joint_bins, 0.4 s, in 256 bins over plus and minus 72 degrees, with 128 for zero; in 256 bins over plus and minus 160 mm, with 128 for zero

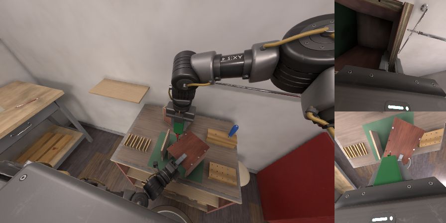R joints 110 -12 -109 88 -67 20 10, 460 76 357, 0 0 -100, 2 -100 0, 42. L joints 6 22 -79 100 49 0 -75, 416 23 161, 87 -49 0, 0 0 100, 11. Torso joints 909. Base. Camera 126 25 805, 66 21 -73, 30 -95 0

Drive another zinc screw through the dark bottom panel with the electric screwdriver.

127 124 128 123 128 129 127 73 128 128 128 128 128 128 128 0 128 128 128 128
